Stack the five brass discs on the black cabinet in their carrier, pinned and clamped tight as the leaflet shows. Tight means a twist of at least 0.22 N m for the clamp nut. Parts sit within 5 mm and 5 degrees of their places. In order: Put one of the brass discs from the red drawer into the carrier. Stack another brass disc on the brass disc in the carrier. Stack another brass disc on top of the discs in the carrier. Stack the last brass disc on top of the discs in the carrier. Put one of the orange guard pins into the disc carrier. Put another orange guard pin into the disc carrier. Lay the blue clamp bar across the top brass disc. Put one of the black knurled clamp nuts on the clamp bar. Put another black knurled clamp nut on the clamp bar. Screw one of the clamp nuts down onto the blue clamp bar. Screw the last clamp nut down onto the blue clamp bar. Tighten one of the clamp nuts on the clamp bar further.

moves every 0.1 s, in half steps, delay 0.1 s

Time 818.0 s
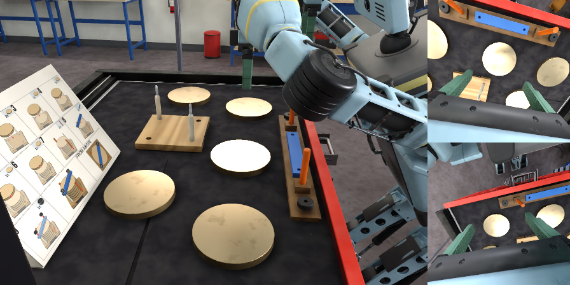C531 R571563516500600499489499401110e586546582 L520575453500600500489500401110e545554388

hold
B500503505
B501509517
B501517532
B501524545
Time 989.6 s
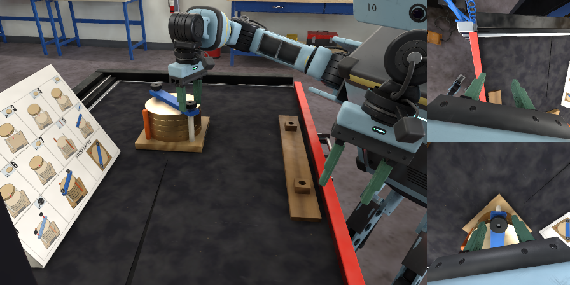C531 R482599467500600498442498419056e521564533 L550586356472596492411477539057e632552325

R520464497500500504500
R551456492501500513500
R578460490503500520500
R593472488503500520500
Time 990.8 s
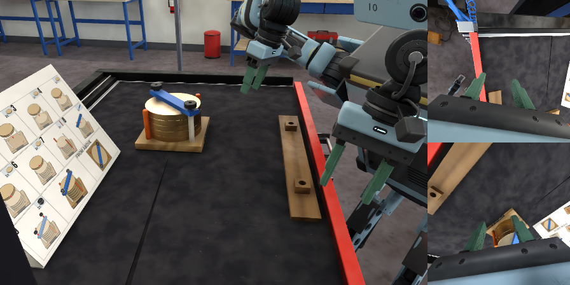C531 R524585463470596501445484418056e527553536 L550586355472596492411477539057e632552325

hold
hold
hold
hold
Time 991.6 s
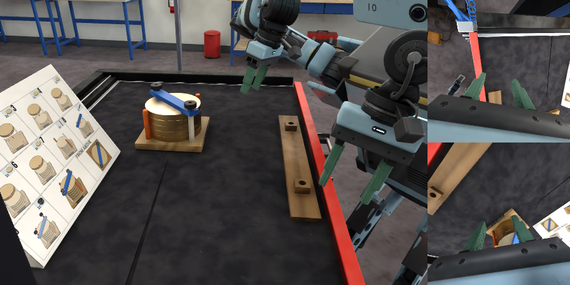C531 R524585463470595501445484418056e527553535 L550586356472596492411477539057e632552325

hold
hold
hold
hold
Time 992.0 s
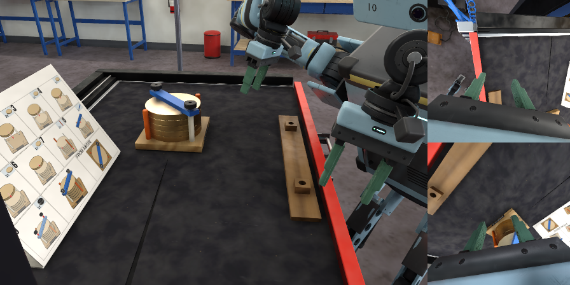C531 R524585463470596501445484418056e527553535 L550586356472596492411477539057e632552325

done
